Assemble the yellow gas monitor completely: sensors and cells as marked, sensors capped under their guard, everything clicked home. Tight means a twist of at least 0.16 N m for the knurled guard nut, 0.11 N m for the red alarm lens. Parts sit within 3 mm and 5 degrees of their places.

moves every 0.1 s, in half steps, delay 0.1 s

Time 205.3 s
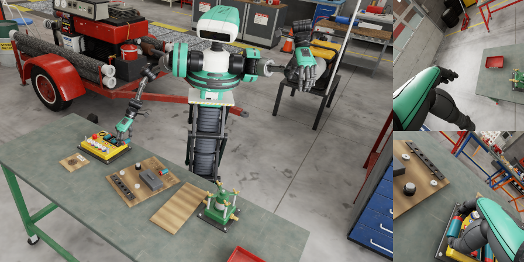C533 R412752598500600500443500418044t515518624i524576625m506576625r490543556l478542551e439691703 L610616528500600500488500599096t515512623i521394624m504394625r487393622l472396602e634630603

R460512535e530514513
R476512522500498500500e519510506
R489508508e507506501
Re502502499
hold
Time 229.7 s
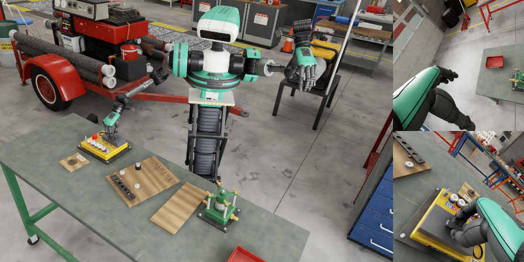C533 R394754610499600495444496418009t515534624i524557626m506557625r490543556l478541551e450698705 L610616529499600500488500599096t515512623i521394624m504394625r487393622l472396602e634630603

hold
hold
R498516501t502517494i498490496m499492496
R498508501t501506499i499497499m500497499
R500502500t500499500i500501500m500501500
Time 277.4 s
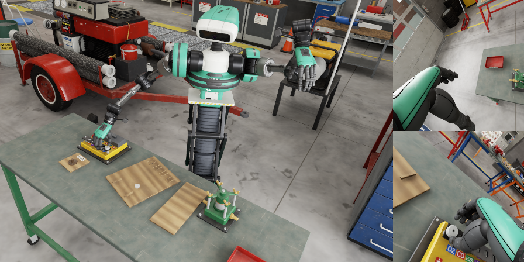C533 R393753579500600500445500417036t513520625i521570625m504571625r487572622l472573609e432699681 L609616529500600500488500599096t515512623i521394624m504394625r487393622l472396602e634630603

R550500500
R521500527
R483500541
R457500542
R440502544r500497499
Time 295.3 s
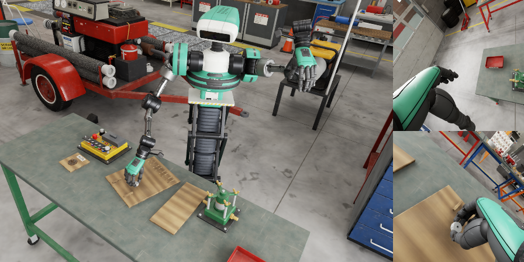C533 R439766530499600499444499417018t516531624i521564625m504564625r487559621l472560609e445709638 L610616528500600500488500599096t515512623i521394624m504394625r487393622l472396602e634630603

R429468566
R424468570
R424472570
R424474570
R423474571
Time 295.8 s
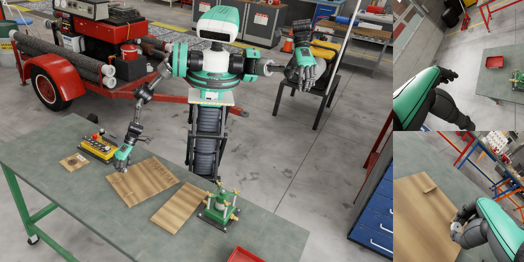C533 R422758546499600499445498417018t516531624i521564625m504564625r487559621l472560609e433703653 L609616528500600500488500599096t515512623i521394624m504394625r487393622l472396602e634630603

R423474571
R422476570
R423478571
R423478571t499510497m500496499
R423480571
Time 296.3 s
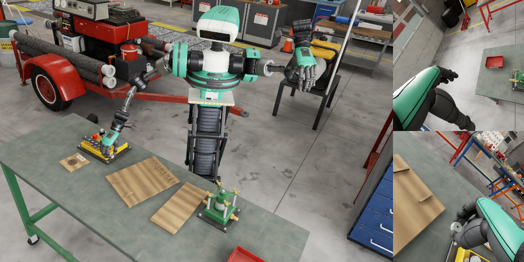C533 R400751566500600499445499417018t516531624i521564625m504564625r487559621l472560609e423690673 L610616528500600500488500599096t515512623i521394624m504394625r487393622l472396602e634630603

R421482572
R422484574
R422484574
R422486574
R423488571
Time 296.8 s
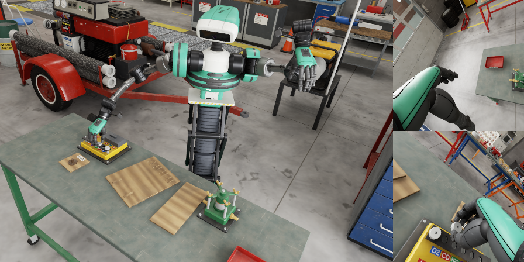C533 R379747585500600499445499416018t514531624i521564625m504564625r487559621l472560609e423685686 L610616528500600500488500599096t515512623i521394624m504394625r487393622l472396602e634630603

R423494571
R423498571
R432506564
R447512554
R464518535
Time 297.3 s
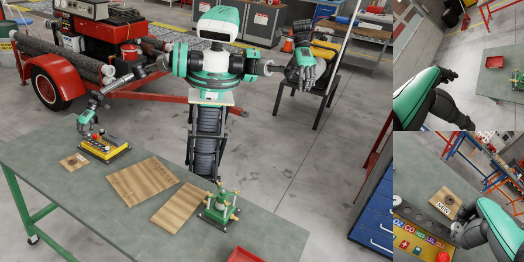C533 R360746602500600499445499416018t514531624i521564625m504564625r487559621l472560609e424683689 L610616528500600500488500599096t515512623i521394624m504394625r487393622l472396602e634630603

R480520518
R492514507503500501500t501510497i500493498m501495498
hold
hold
hold
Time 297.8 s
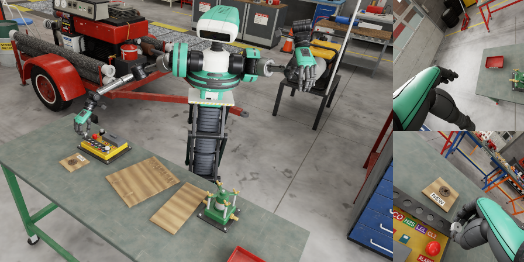C533 R355750607500600500445500416018t515531624i521564625m504564625r487559621l472560609e423684688 L610616528500600500488500599096t515512623i521394624m504394625r487393622l472396602e634630603

hold
hold
R502500499
hold
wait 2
R501506502
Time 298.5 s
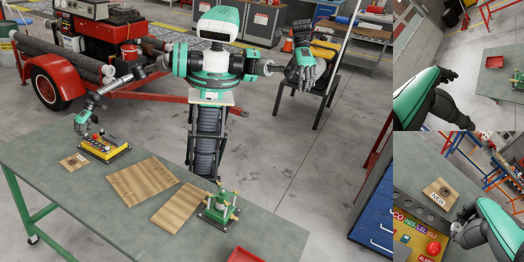C533 R355750607500600500445500416018t515531624i521564625m504564625r487559621l472560609e424684688 L610616528500600500488500599096t515512623i521394624m504394625r487393622l472396602e634630603

R499512503
R498512501
R500508500
R500508500
R500508500
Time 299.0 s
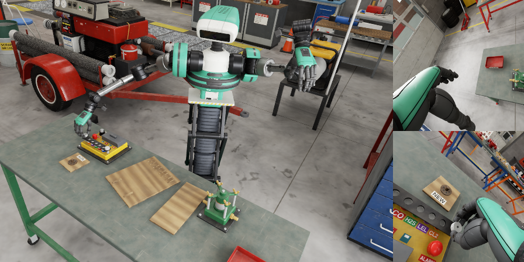C533 R355753607500600500445500416018t515531624i521564625m504564625r487559621l472560609e424685688 L610616528500600500488500599096t515512623i521394624m504394625r487393622l472396602e634630603

R500506500
R500504500
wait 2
Rt501508498i500495499m500496499
R500498500t500503500i500498500m500499500
R500496500t500499500i500501500m500501500r500501500l500501500
Rt500499500i500501500m500501500r500502500l500502500
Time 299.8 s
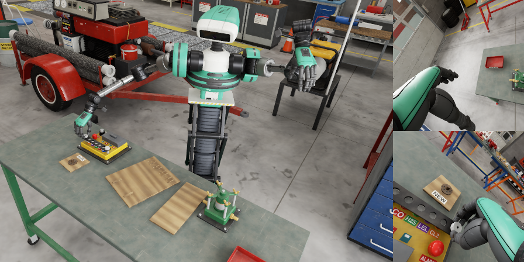C533 R355754607499600500445499416019t515530624i521564625m504564625r487559621l472560609e424685687 L610616528500600500488500599096t515512623i521394624m504394625r487393622l472396602e634630603

Rt500498500i500502500m500502500r500503500l500503500
Rt500498500i500502500m500503500r500503500l500503500
R498498501497500499500t500495500i500506500m500506500r500507500l500507500
R496498502t500495500i500504500r500510500l500510500
R489498506i500503500l500509500
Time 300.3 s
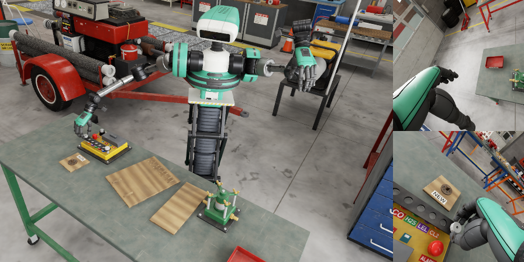C533 R355753607500600499445499417028t515526624i521569625m504569625r487564621l472566610e424685687 L610616528500600500488500599096t515512623i521394624m504394625r487393622l472396602e634630603

R484498509t500498500
R476500502
R476500493t500499500i500501500
R504500478
R540500469e498494508
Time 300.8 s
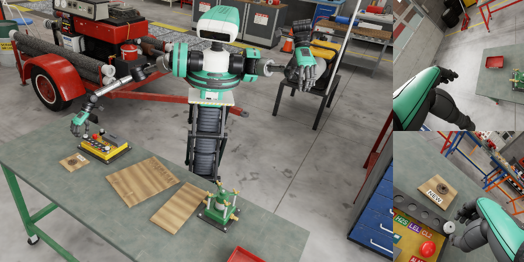C533 R350753607500600499445499417033t515523624i521571625m504571626r487571621l472573610e422685684 L610616528500600500488500599096t515512623i521394624m504394625r487393622l472396602e634630603

R563500468
R568498475t505504500
R549498503
R521500527t501501500
R484500538
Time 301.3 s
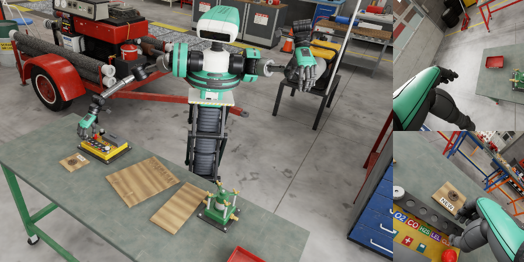C533 R364753603500600499445499417033t515523624i521571625m504571626r487571621l472573610e426685691 L610616528500600500488500599096t515512623i521394624m504394625r487393622l472396602e634630603

R456500540
R442504545
R440506539
R451504506m500494499
R471502472i499495499m500498499
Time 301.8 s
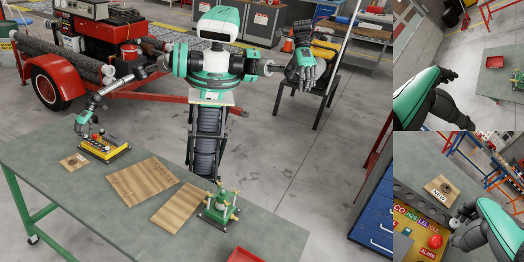C533 R354753611500600498445498416036t515523624i522575626m504572626r487571621l472573610e425684689 L610616528500600500488500599096t515512623i521394624m504394625r487393622l472396602e634630603

R507498453
R541498458m500501500
R563498466t501500500e505494522
R566498476
R548500504
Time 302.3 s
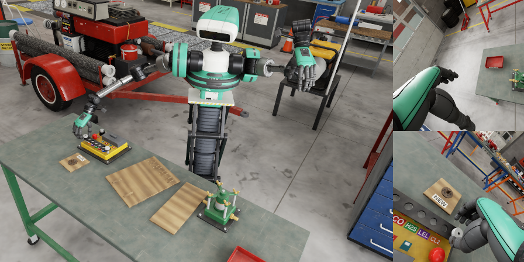C533 R359753602500600499445499416034t515522624i521570625m504571625r487571621l472573610e423684688 L610616528500600500488500599096t515512623i521394624m504394625r487393622l472396602e634630603

R521500527
R484500538
R456500540
R442504545
R440506539
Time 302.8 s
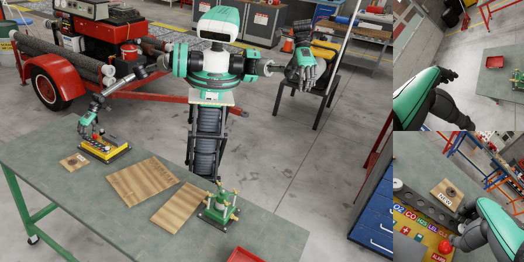C533 R360753607500600498445498416035t515522624i521570625m505574626r488572621l472573610e425684691 L610616528500600500488500599096t515512623i521394624m504394625r487393622l472396602e634630603

R449506507502502499500m499494499
R470504473m500498500
R507498453
R541498458e496492502
R562498467
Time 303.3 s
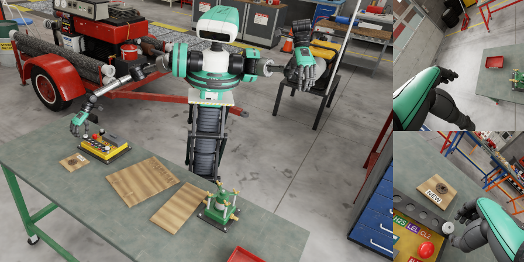C533 R352754605500600499445499417035t512521624i521570625m504570625r487571621l472573610e422683685 L609616528500600500488500599096t515512623i521394624m504394625r487393622l472396602e634630603

R566496476t503504500
R549500503t501502500
R521500527e523512531
R484500538e519520515
R456500540
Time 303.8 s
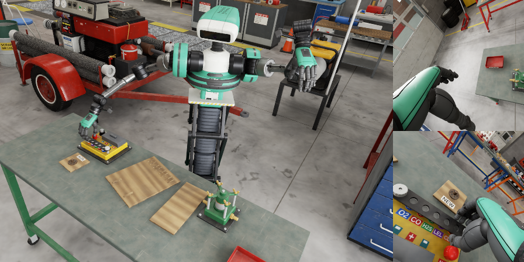C533 R364753605500600499445499417033t515523624i521570625m504570625r488573622l472573610e426685691 L610616528500600500488500599096t515512623i521394624m504394625r487393622l472396602e634630603

R442506545
R441506543
R463506532m499495499
R484504517
Ri499496500
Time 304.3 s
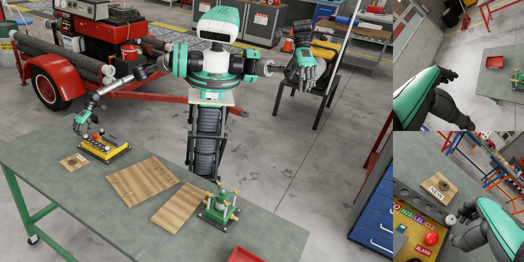C533 R352753612500600499445499417035t515523624i522574625m504571626r487571621l472573610e425685689 L610616528500600500488500599096t515512623i521394624m504394625r487393622l472396602e634630603

hold
Rm500501500
Ri500501500
R498500496
hold
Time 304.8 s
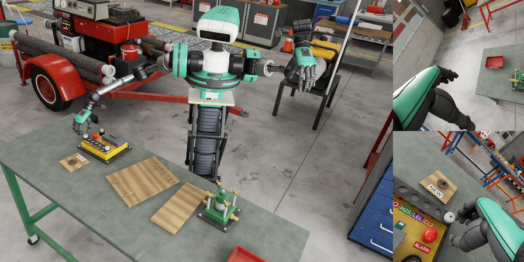C533 R352753613500600499445499417033t515523624i520571625m504571625r487571621l472573610e425685689 L610616528500600500488500599096t515512623i521394624m504394625r487393622l472396602e634630603

hold
hold
Ri500499500
hold
R493500488
R484502466
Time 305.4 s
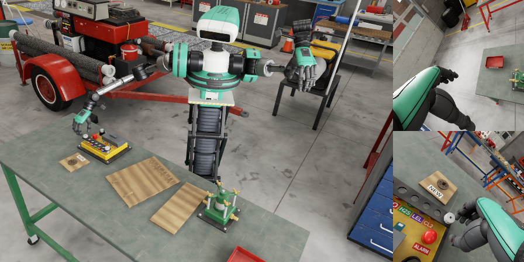C533 R352753613500600499445499417033t515523624i521571625m504571625r487571621l472573610e424685688 L610616528500600500488500599096t515512623i521394624m504394625r487393622l472396602e634630603

R495500453
R525500454
R553500463
R568496470
R560496488
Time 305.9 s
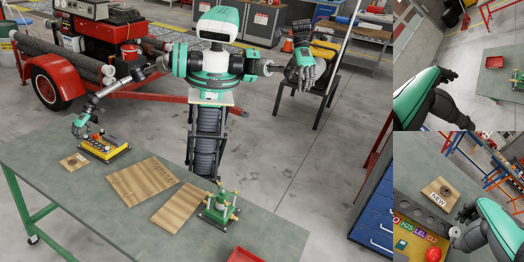C533 R357754602500600499445499417035t514521625i521570625m504571625r487571621l472573610e424686686 L609616528500600500488500599096t515512623i521394624m504394625r487393622l472396602e634630603

R538500516
R505500534e509492525
R469500539e498488508
R446500543
R440506544502500499500
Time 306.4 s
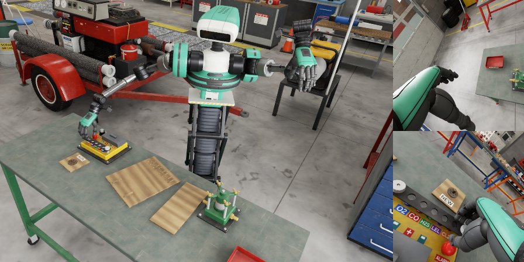C533 R361753606499600498445498416033t515523625i521570625m504571625r488573621l472573610e426685691 L610616528500600500488500599096t515512623i521394624m504394625r487393622l472396602e634629603

R444506526m500495499
R458504489
R487500459m500499500
R524498453
R554498462
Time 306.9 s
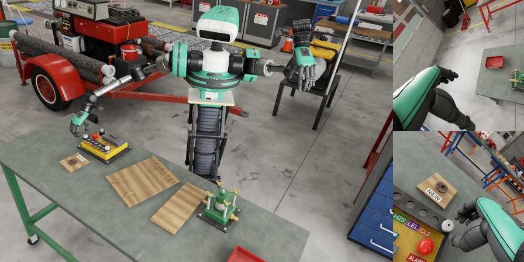C533 R351754606500600499445499417033t514523625i521571625m504571625r487571621l472573610e422684684 L609616529500600500488500599096t515512623i521394624m504394625r487393622l472396602e634630603

R570498469
R560498488
R538500516
R503500535
R467500540
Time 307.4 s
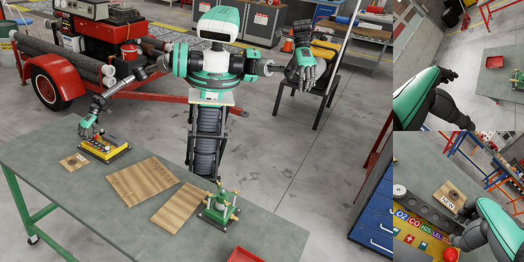C533 R364754604499600499445499417033t515523625i521571625m504571625r487571621l472573610e426685691 L610616528500600500488500599096t515512623i521394624m504394625r487393622l472396602e634630603

R446502543
R440506544
R445506525e483492477
R459504488
R487500459
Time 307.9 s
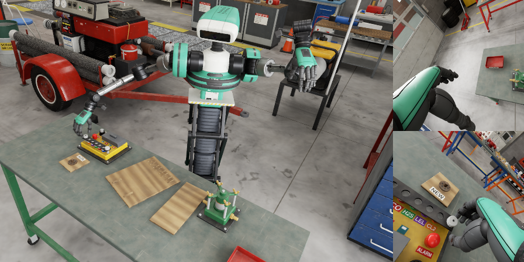C533 R351754611500600499445499416034t515523625i521572626m504571626r487571621l472573610e422684686 L610616528500600500488500599096t515512623i521394624m504394625r487393622l472396602e634630603

R525496454
R554498462
R569498467
R560498488
R536498517
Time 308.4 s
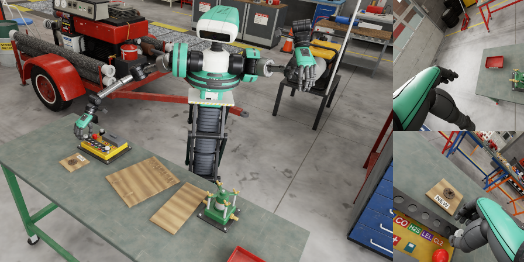C533 R361754601500600499445499416033t515522625i521571625m504571626r487571621l472573610e424684688 L610616528500600500488500599096t515512623i521394624m504394625r487393622l472396602e634630603

R503500535
R467500540
R446502543
R440506544
R445506525
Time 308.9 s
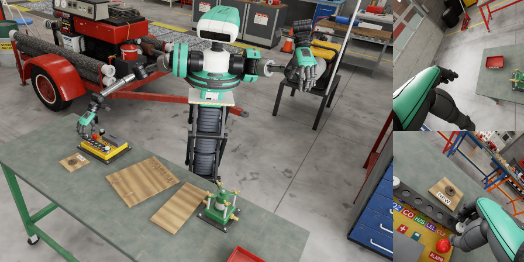C533 R357753609500600499445499416036t515523625i521572626m504575626r487572621l472573610e424684690 L610616528500600500488500599096t515512623i521394624m504394625r487393622l472396602e634630603

R458504489e477492458
R487500459e480490463
R525498454e492492489
R554498462
R570496469
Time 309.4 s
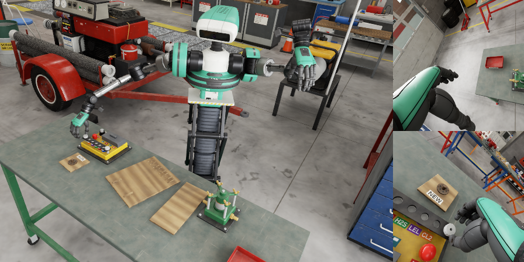C533 R353754605500600500445500417036t511520625i521571625m504571626r487571621l472573610e422682685 L609616528500600500488500599096t515512623i521394624m504394625r487393622l472396602e634629603

R559496487
R536500517
R503500535e522520524
R469502539e515520506
R448504542
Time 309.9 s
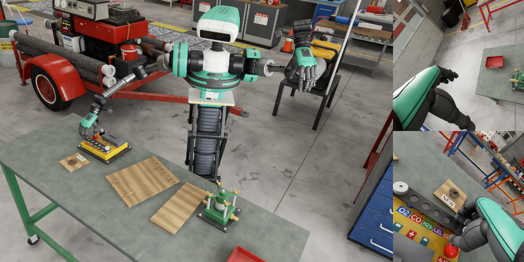C533 R363753605499600499445499417033t515523625i521571625m504571626r488572621l472573610e425684691 L610616528500600500488500599096t515512623i521394624m504394625r487393622l472396602e634630603

R440506544
R450506538
R474502523
Ri500495499
Ri500499500
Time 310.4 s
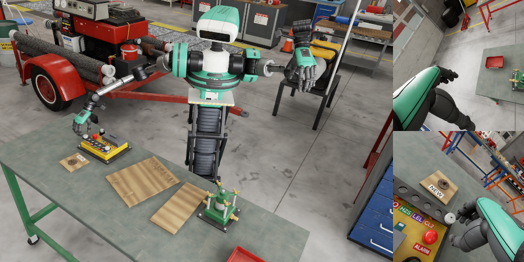C533 R352754613500600499445499416033t515523625i521571626m504571626r487571621l472573610e425685689 L609616528500600500488500599096t515512623i521394624m504394625r487393622l472396602e634630603

hold
Ri500501500
R497500495
R487502475
R484502454
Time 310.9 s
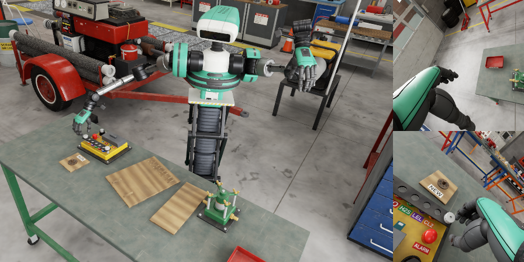C533 R351754612500600499445499417033t515523624i521571625m504571626r487571621l472573610e424685687 L610616528500600500488500599096t515512623i521394624m504394625r487393622l472396602e634630603

R509498450
R541498458
R564498468
R568498475t506505500
R549498503
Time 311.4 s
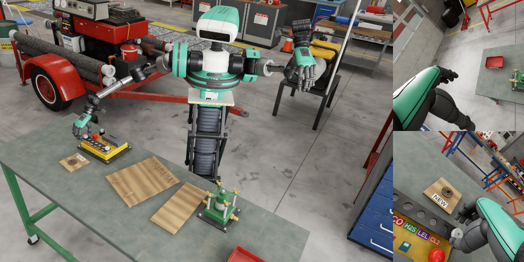C533 R359754602500600499445499416034t514522625i521571625m504571626r487571621l472573610e424686687 L609616529500600500488500599096t515512623i521394624m504394625r487393622l472396602e634630603

R521500527t500501500e513496532
R485500540
R456500540t499500500
R441502543
R441504539
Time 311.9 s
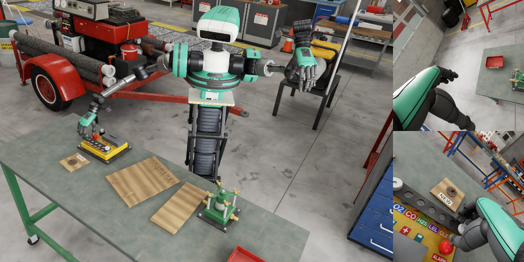C533 R358753608500600499445499416035t515523625i521571625m505574626r487572621l472573610e425685690 L610616528500600500488500599096t515512623i521394624m504394625r487393622l472396602e634630603

R453504505
R470502471i499496500
R507498453
R541498458
R563498466
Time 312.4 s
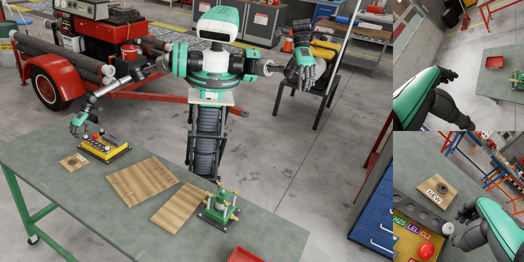C533 R351754606500600499445499417034t513522625i521571626m504571626r487571621l472573610e422685683 L609616529500600500488500599096t515512623i521394624m504394625r487393622l472396602e634630603

R566498476t506505500e510498527
R547498502
R521500527t501501500
R487500539
R456500540
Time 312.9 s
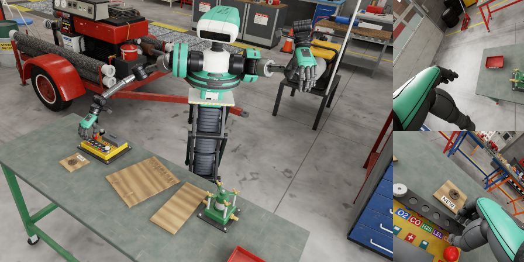C533 R364754604500600499445499417033t516523625i521571626m504571626r488572621l472573610e425684691 L610616528500600500488500599096t515512623i521394624m504394625r487393622l472396602e634630603

R440504544
R440506539t499499500
R451504506
R470502471i500496499
R507498453
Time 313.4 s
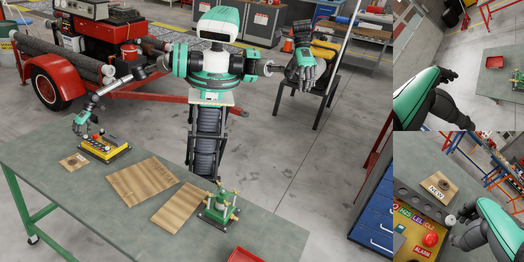C533 R351755611500600499445499417034t515523625i521571626m504571626r487571621l472573610e423684687 L610616528500600500488500599096t515512623i521394624m504394625r487393622l472396602e634630603

R541498458
R563498466i500501500e507494521
R568496475t505505499e508492527
R549498503e514500531
R521500527t501501500e516504530
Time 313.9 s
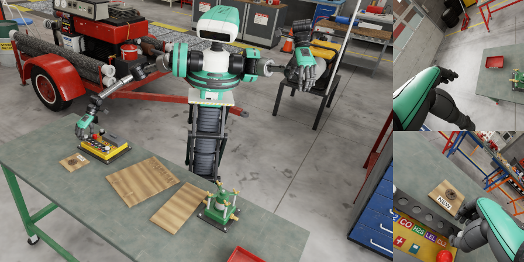C533 R363754601499600499445499416033t515523624i521571625m504571626r487571621l472573610e424683689 L610616528500600500488500599096t515512623i521394624m504394625r487393622l472396602e634630603

R484500538
R456500540
R441502543
R441504543
R463502529m500496499
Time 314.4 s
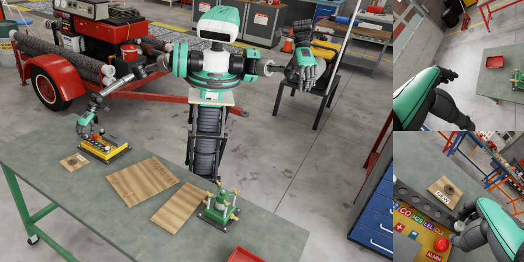C533 R355754610500600499445499416036t516523625i522575626m504572626r487572621l472573610e424683689 L610616528500600500488500599096t515512623i521394624m504394625r487393622l472396602e634630603

Ri499495500
hold
R500498500i500499500
R498498496
R493496490
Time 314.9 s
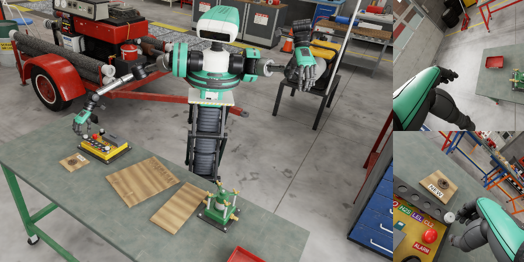C533 R352754613500600499445499417033t516523625i521570626m504571625r487571621l472573610e424683689 L610616529500600500488500599096t515512623i521394624m504394625r487393622l472396602e634630603

R487492484
R492482489
R497474495
R500480500
hold
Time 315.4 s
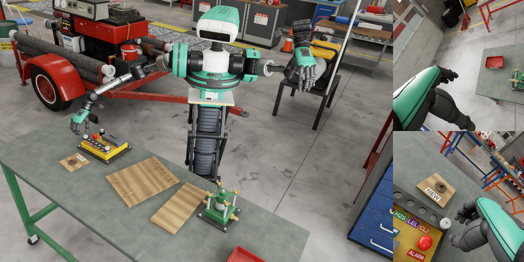C533 R350751610500600499445499416033t516523625i521570625m504571625r487571621l472573610e422682687 L609616528500600500488500599096t515512623i521394624m504394625r487393622l472396602e634630603

R501498502
hold
Ri500501500
Rt499496500i499506501m500496498r500499500
Rt499486502i498517502m500483486r501489495l501494498
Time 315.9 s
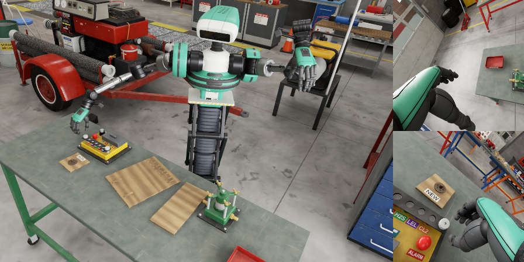C533 R350750610500600499445499417034t515522625i521572626m504570625r487571621l472573610e422682688 L610616528500600500488500599096t515512623i521394624m504394625r487393622l472396602e634630603

Rt499474500i496527500m501476470r502471475l505476489
Rt500470498i495528497m502478456r502469455l507466470
Rt500478497r502482457l505473455
Rr501496473l502489463
Rm500499494l500499482
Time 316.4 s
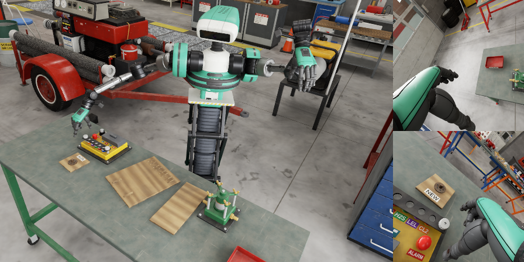C533 R350750610500600499445499417070t515489623i515605624m506543579r490540573l479538566e422682688 L610616528500600500488500599096t515512623i521394624m504394625r487393622l472396602e634630603

Rm500501496l500502495
Rt501502501i500493502r500501495l500501497
R500496500500498500500t501507501i500487501
R501494497500496500500t500511501i500485499
R503494496500494500500t500513501i500489495r500500499
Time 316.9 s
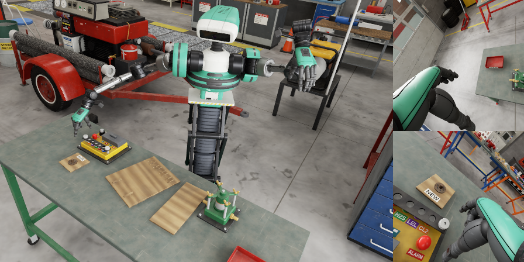C533 R350749610500600499446499416060t515493624i515592625m506544575r490541566l478539559e422682687 L610616528500600500488500599096t515512623i521394624m504394625r487393622l472396602e634630603

R503496496500492500500i500490487
R504496498500488500500i501488484
R504498498500486500500t500501497i501489487
R504500495500484500500t500505493i501491494
R504502495500484500500t500509487i500497499
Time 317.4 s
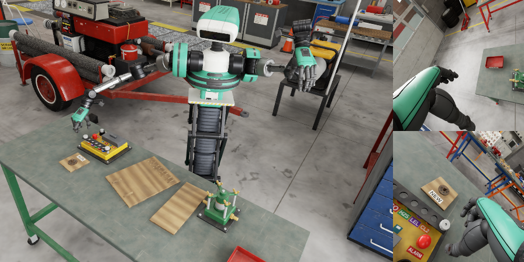C533 R351749609500600499456499410039t515505623i516575608m506544575r490540566l478539559e422682686 L610616528500600500488500599096t515512623i521394624m504394625r487393622l472396602e634630603

R504502495500484500500t500511483i500497500
R505502497500486500500t501510487i500499500
R504502495500486500500t501508495
R505504497500484500500t500500501i501497499m500500499r500500499
R505504497500484500500t500502499i500499500m500500499r500499500
